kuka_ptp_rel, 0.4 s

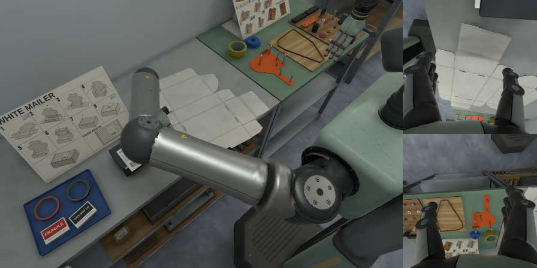R joints 0 130 -16 115 -58 29 28, 379 -521 238, 0 0 -100, 0 100 0, 126, tips 0 -75 145, 23 74 147, 0 74 147, -23 74 147. L joints 107 37 -124 81 -67 26 -47, 587 271 114, -9 -14 -99, 100 -2 -9, 126, tips 0 76 145, 23 -74 147, 0 -74 147, -23 -74 147. Torso joints 743. Base. Camera 59 516 961, 43 -35 -83, -65 -76 -2

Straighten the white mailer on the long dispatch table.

R: PTP_REL {A1 0.07, A2 0.03, A3 -0.01, A4 0.03, A5 -0.02, A6 0.03, A7 0.01}
L: PTP_REL {A1 0.56, A2 -3.26, A3 -1.58, A4 -1.48, A5 -0.32, A6 -3.56, A7 -4.59}
